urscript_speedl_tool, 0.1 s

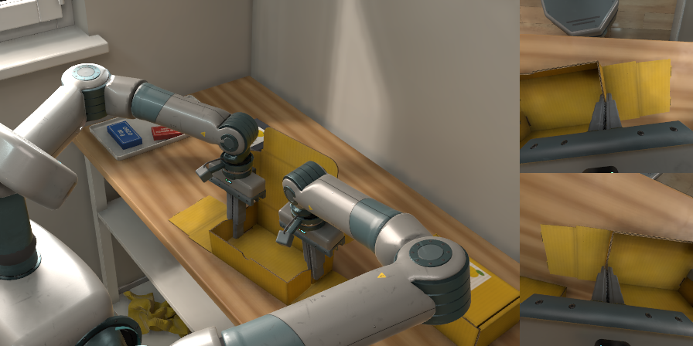R 146 996 1027, 15 98 16, -72 0 69, 2. L -23 1011 1166, 0 100 0, -73 0 69, 2. Base. Camera 1034, 2 59 81, 100 -3 0

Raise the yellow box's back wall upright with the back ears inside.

speedl(in_tool([0.001, -0.002, -0.008, 0.00, 0.00, 0.00]), a=5) # right
rq_move(199) # right
speedl(in_tool([0.002, 0.000, 0.025, 0.00, 0.00, 0.00]), a=5) # left
rq_move(255) # left
set_base([0.000, 0.000, 0.00])
